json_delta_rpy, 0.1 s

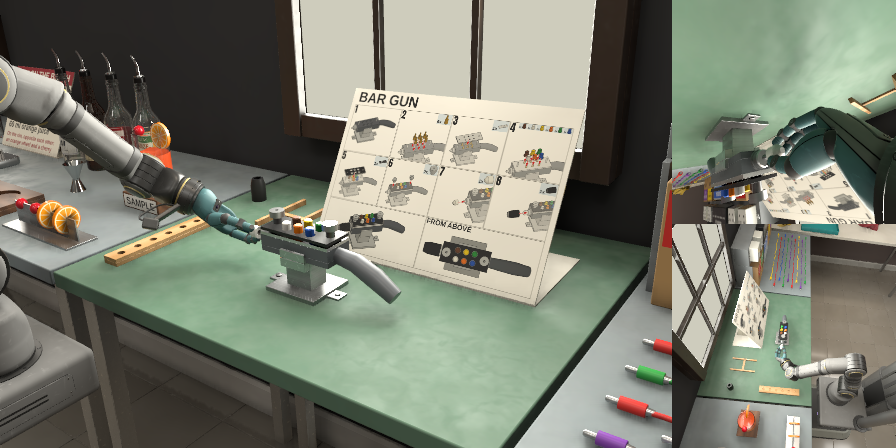R 438 -202 855, 0 -100 0, 71 0 -71, 11, tips 13 28 104, 21 52 105, 5 51 105. Base. Camera -295 -983 1284, 72 59 -37, 62 -78 -5

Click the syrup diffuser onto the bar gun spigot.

{"arm": {"position": {"x": -1.0, "y": -2.1, "z": 0.0}, "rotation": {"roll": 0.4, "pitch": 0.0, "yaw": 1.1}, "grip": 0.00}}
